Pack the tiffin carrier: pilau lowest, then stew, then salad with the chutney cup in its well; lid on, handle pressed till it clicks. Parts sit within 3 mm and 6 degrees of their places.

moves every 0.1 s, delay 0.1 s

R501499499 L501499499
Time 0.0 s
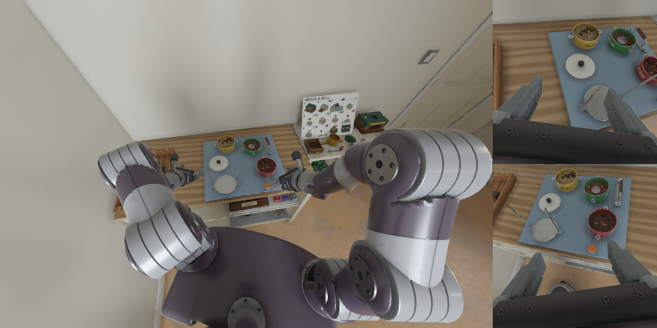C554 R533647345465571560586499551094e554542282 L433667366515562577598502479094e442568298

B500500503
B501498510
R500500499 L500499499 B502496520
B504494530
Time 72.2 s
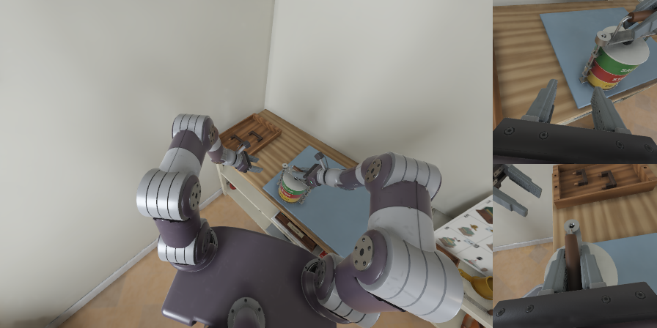C554 R557663360446563556571500570021e574569294 L515667372577560522528500404052e467571327

R499509500
R500503500
R501497498
R502495498
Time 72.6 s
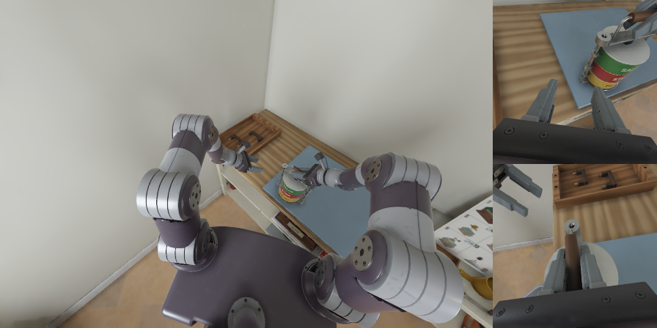C554 R557663358446564555571500570021e573568292 L515667371577560522528500404052e467571326

hold
hold
hold
R500496499
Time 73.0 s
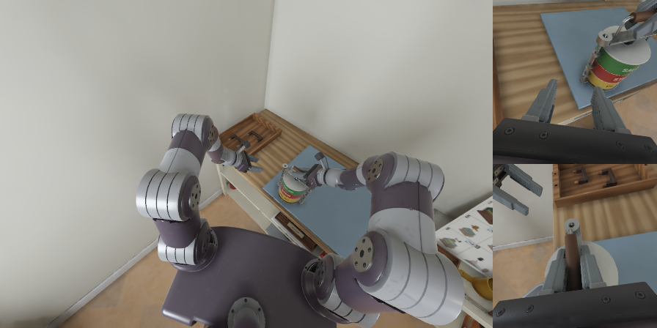C554 R557663358446564555571500570021e573567291 L515667371577561522528500404052e467571325

R500497499501500500525
R501498499
hold
hold
R500498498
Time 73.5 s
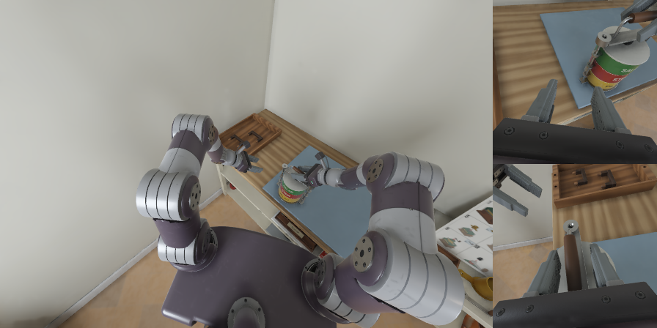C554 R558662358446564555571500570046e573568292 L515667371577560522528500404052e467571326

R504488494
R510477488500501500500
R517471481499503500500
R522469476499506500500e498480469
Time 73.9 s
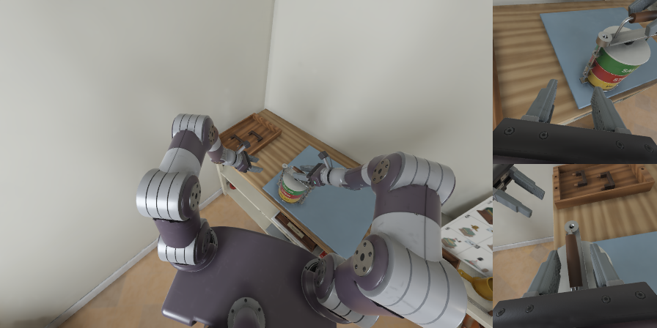C554 R561656355447564556572500569046e573561285 L515667371577560522527500404052e467571326

R529472471500511500500
R532477469500514500500
R528482473500513500500
R521488480499510500500
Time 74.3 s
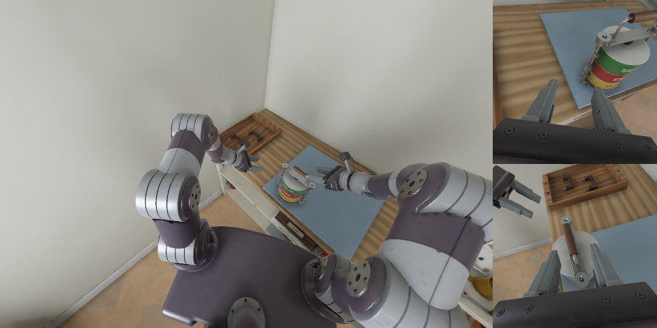C554 R573644344457563564583500556046e571553271 L515666371577560522527500404052e467570326

R512494489499506500500
Re508486506
hold
hold
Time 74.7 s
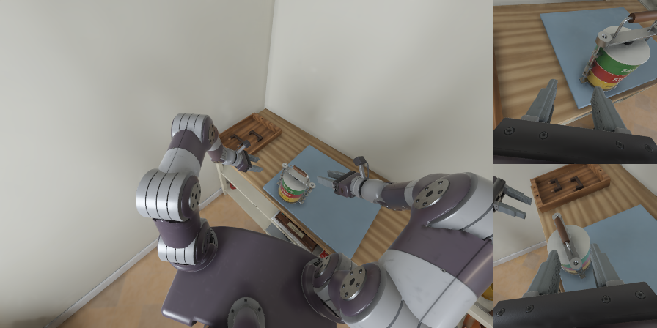C554 R578641340462564567587500550046e571551269 L515666372577560522527500404052e467571326

R499499498
hold
hold
hold
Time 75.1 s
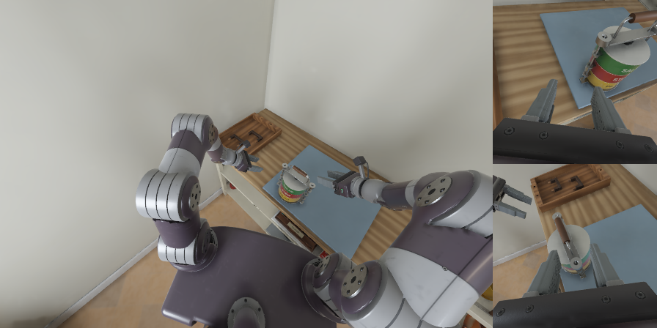C554 R578641340462564567587500550046e571550269 L515666371577560522528500404052e467570326

hold
hold
hold
hold
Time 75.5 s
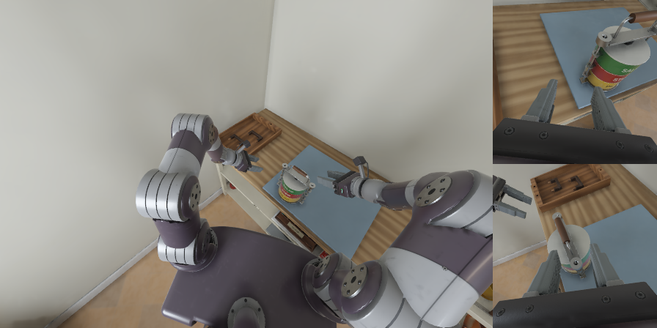C554 R578641340462564567587500550046e571550269 L515666371577561522528500404052e467570326

hold
hold
hold
hold
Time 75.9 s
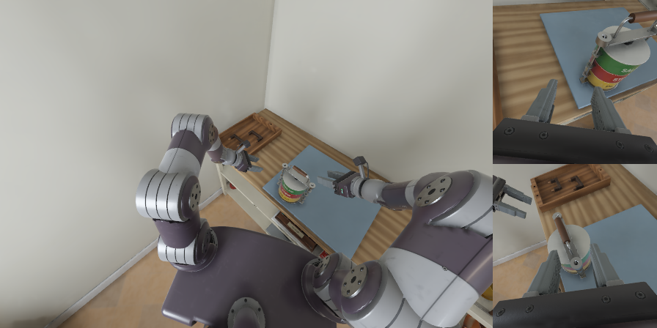C554 R578641340462564567587500550046e571550269 L515666371577560522528500404052e467570326

done
